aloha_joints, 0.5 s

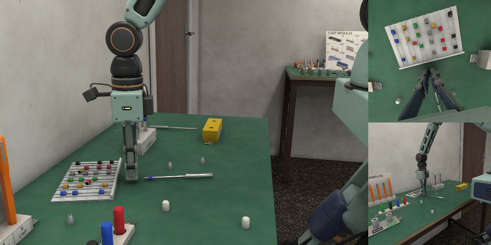R joints -5 47 4 99 -5 34 -4, 537 71 26, 0 0 -100, 27 -96 0, 8. Torso joints 345. Base. Camera 298 717 340, 18 -94 -29, -98 -18 0
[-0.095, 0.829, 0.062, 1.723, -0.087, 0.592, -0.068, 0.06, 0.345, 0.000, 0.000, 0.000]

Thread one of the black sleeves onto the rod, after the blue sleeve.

[-0.089, 0.805, 0.059, 1.801, -0.090, 0.537, -0.070, 0.00, 0.345, 0.000, 0.000, 0.000]
